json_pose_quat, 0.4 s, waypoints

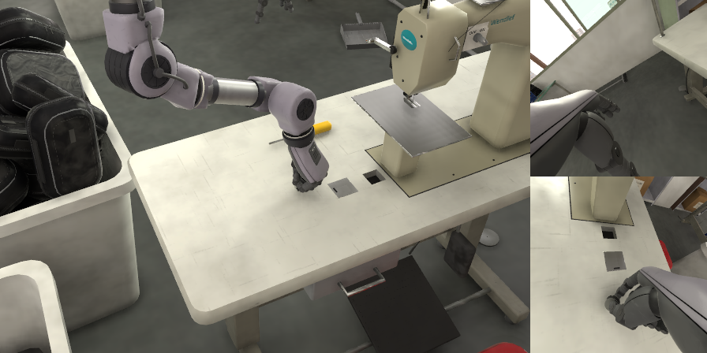R 261 -367 76, -22 39 -89, 45 -77 -45, 0, tips 25 52 119, 23 75 127, 5 35 73, -11 33 67, -26 32 61. L 611 121 184, 0 0 -100, -100 0 0, 96, tips 15 12 123, 26 -105 124, 5 -106 125, -16 -106 122, -40 -102 103. Base. Camera -367 -1033 935, 46 57 -68, 77 -64 -1
{"right": {"position": [0.261, -0.367, 0.076], "rotation": [0.225, -0.939, -0.252, 0.058], "gripper": 0.000, "thumb": [0.025, 0.052, 0.119], "index": [0.023, 0.075, 0.127], "middle": [0.005, 0.035, 0.073], "ring": [-0.011, 0.033, 0.067], "little": [-0.026, 0.032, 0.061]}, "left": {"position": [0.611, 0.121, 0.184], "rotation": [0.000, 0.707, -0.707, 0.000], "gripper": 0.096, "thumb": [0.015, 0.012, 0.123], "index": [0.026, -0.105, 0.124], "middle": [0.005, -0.106, 0.125], "ring": [-0.016, -0.106, 0.122], "little": [-0.040, -0.102, 0.103]}, "base": [0.000, 0.000, 0.000]}

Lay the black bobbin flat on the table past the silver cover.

{"right": {"position": [0.261, -0.367, 0.069], "rotation": [0.226, -0.939, -0.252, 0.060], "thumb": [0.025, 0.054, 0.118], "index": [0.023, 0.073, 0.126], "middle": [0.005, 0.035, 0.072], "ring": [-0.010, 0.033, 0.067]}}
